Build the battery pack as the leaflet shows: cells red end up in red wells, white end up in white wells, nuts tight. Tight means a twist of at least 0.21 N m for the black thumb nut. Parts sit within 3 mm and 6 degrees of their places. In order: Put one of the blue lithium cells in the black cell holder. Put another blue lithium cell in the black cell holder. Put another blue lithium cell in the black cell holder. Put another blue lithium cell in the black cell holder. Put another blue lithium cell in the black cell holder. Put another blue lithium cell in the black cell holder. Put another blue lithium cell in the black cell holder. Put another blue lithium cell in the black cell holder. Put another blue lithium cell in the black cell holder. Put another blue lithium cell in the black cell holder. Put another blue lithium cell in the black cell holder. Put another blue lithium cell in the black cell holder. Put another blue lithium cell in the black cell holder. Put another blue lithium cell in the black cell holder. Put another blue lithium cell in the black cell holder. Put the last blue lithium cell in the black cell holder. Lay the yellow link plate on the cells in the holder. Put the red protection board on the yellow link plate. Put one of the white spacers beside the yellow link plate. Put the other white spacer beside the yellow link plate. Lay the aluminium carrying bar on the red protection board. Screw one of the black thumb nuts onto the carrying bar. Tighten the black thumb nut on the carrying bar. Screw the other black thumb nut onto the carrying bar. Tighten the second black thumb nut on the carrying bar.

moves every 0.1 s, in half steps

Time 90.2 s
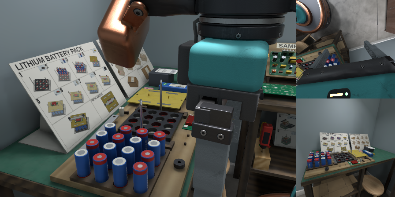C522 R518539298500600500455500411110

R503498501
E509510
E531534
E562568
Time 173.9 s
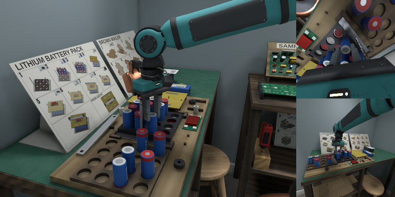C522 R503583412500600500424500435031

R501498498500500500510
R501498498500500500509
hold
R502498501
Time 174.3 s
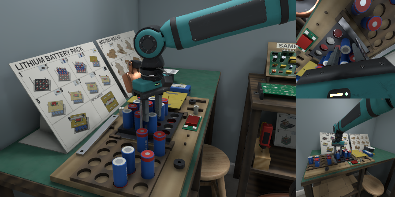C522 R503583412500600500424500435040

R502486501
R502462501
R510442488
R525432468
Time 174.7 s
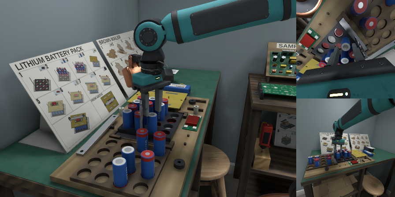C522 R504577411500600500424500435040

R530442438
R523464409
R509484389
R494496378500500500500
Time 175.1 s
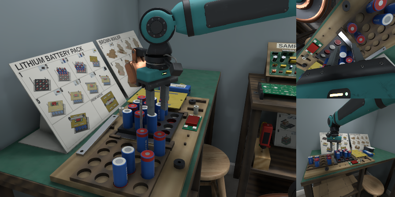C522 R507571396500600500424500434040

R481498375
R476498376
R473500376
R471502377
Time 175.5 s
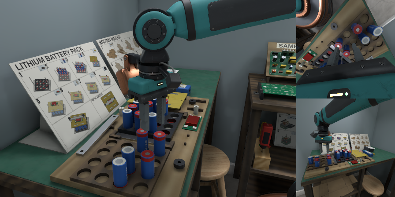C522 R503571376500600501424501435040

R476510397
R484524427
R493528462
R497522485
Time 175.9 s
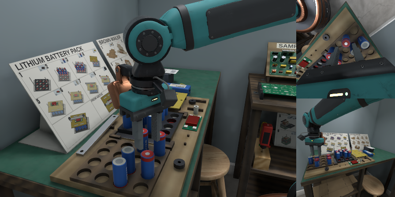C522 R500575364500600501424501435040

hold
hold
hold
R502516501
R503534503
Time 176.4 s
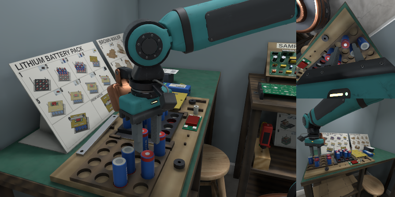C522 R499576363500600500424500435040

R503546503
R504544501
R503528500
hold
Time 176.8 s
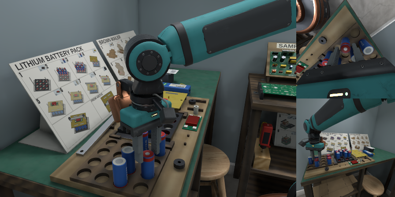C522 R499584363500600500424500435040

hold
R502498501500500500484
hold
hold
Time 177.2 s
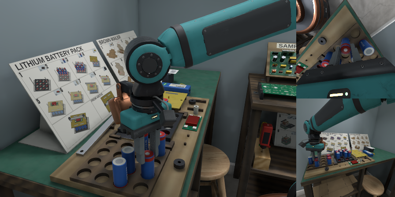C522 R499584363500600500424500435031

hold
R502494501
R502474501
R503450500
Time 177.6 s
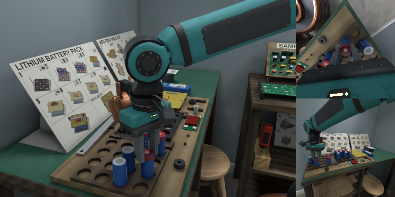C522 R499583364500600500424500435031

R503430500
R504416501
R503398500
R503380503
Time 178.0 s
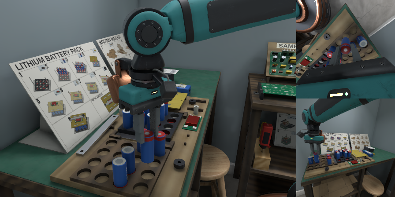C522 R499568363500600500424500435031

R504372514500502500500
R507376535500504500500
R511400567500508500500
R515430600500512500500
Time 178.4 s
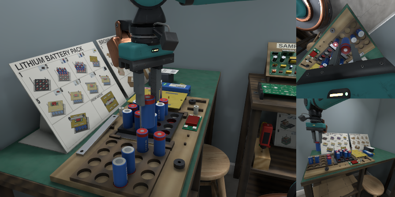C522 R500549370500600500423500437031

R517462621500516500500
R519484630500518500500
R521494634502518501500
R521498636502518501500
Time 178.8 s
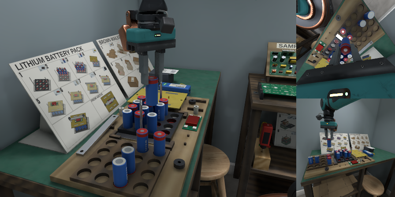C522 R503546389500600499417500444031

R521500637502518501500
R519506633502516501500
R517524622503516499500
R515548607503514499500
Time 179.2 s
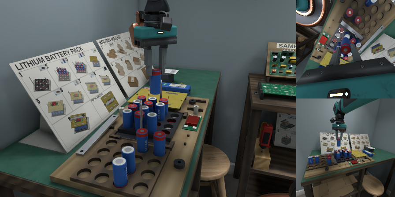C522 R506547412499600499412499452031

R511576576
R508594547500506500500
R505606521
R503606508
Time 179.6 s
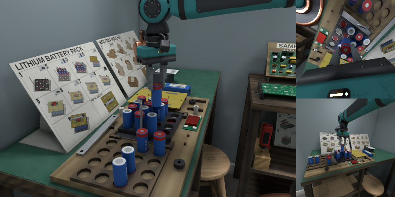C522 R507564422500600499410500457031

R502594501
R503574499
R503544499
R503520499
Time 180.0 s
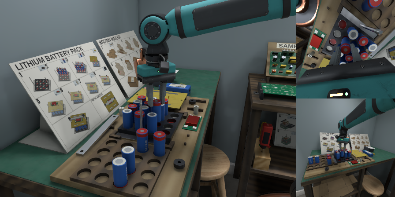C522 R507576422500600500410500457031

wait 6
R501496498
hold
hold
hold
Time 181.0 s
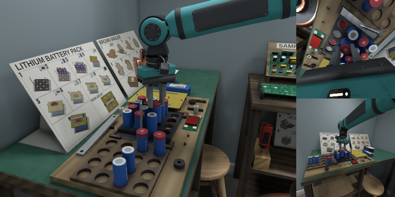C522 R507577422500600500410500457031

R502510501
R502524501
R502532501
R503532499
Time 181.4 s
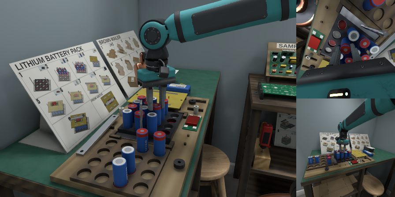C522 R507580422500600500410500457031

R503522499
hold
hold
hold
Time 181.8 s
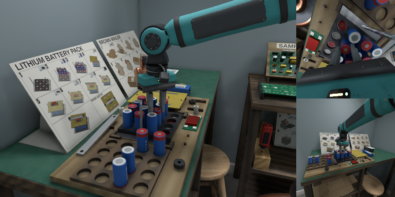C522 R507583422500600500410500457031

R502500501500500500510
R502500501500500500509
hold
hold
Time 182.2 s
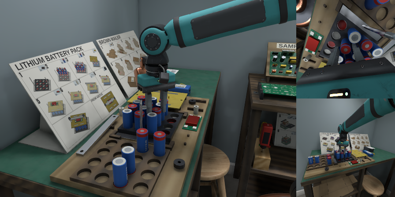C522 R507583422500600500410500457040

R501484498
R502460496
R504448473
R506454436
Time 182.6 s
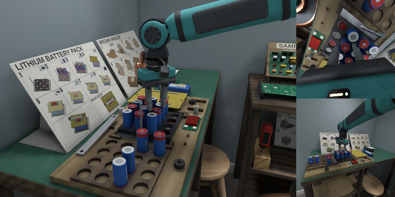C522 R507579421500600500410500457040

R506472401
R498486379
R488494372
R473498372500500500500
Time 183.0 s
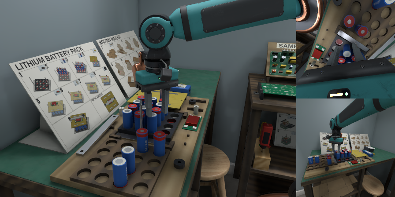C522 R506575400500600500410500457040

R460498376
R447498379
R441498383
R438500384
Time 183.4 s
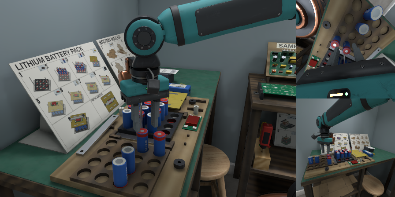C522 R498575383500600501410500457040

R437500386
R437500386
R442500399
R455502418
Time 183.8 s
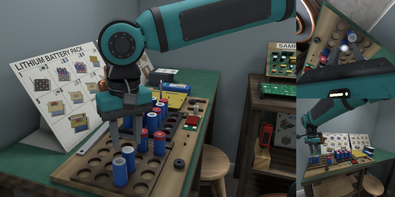C522 R488575364500600501410501457040

R471502446
R485500471
hold
hold
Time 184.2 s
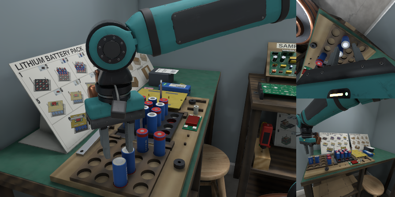C522 R484576356500600500410500457040

hold
hold
hold
R504498502
R503498504
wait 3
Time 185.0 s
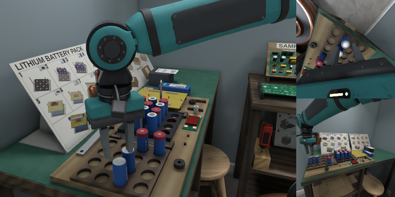C522 R484576357500600500410500457040

R504516502
R504534502
R504546502
R502542501
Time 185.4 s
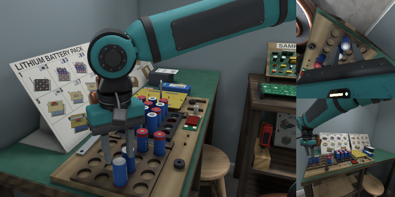C522 R484580357500600500410500457040

R503528499
hold
hold
R502498501500500500484
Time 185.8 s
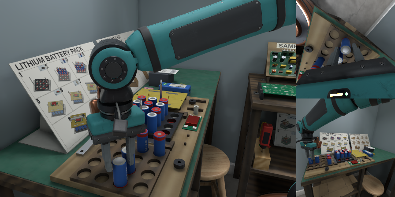C522 R484585357500600500410500457040

hold
hold
hold
R502494501
R502474501499500502492
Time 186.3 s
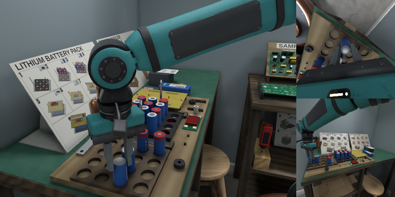C522 R484585357501600500410501457031

R504450502
R504426502
R505412503500498500500
R507396512500496500500
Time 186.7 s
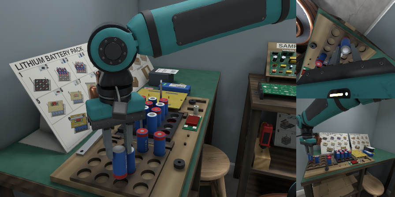C522 R484575357500600500410500457031

R516386528500490500500
R533408561500478500500
R548444594500466500500
R561478618500456500500
